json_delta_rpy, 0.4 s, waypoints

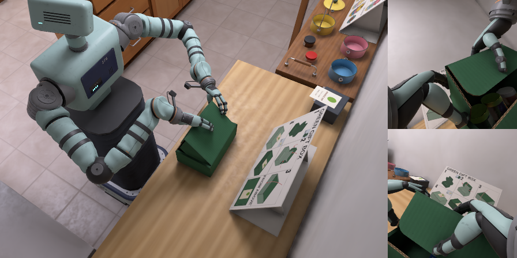R 526 56 144, 20 43 -88, 97 2 23, 72, tips 14 -4 104, 18 80 106, 4 82 105. L 538 152 121, 50 -57 -65, -71 16 -69, 66, tips 13 -2 103, 18 -80 105, 4 -81 105. Base. Camera 877 -507 1130, -31 45 -84, 85 52 -4

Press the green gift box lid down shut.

{"right": {"position": {"x": -5.8, "y": 0.3, "z": -27.4}, "rotation": {"roll": 0.1, "pitch": -6.1, "yaw": 0.0}, "grip": 0.75, "thumb": {"thumb_x": -1.2, "thumb_y": 6.8, "thumb_z": 0.8}, "index": {"index_x": -0.3, "index_y": -3.8, "index_z": 0.4}, "middle": {"middle_x": 0.0, "middle_y": -2.4, "middle_z": 0.1}}, "left": {"position": {"x": 1.2, "y": 1.7, "z": -4.7}, "rotation": {"roll": 0.3, "pitch": 0.0, "yaw": 0.0}, "grip": 0.97, "thumb": {"thumb_x": -9.8, "thumb_y": 13.3, "thumb_z": -3.5}, "index": {"index_x": 0.2, "index_y": 2.1, "index_z": 0.9}, "middle": {"middle_x": 0.0, "middle_y": -0.4, "middle_z": 0.0}}, "base": {"forward": 0.0, "left": 0.1, "turn_left": 0.0}}
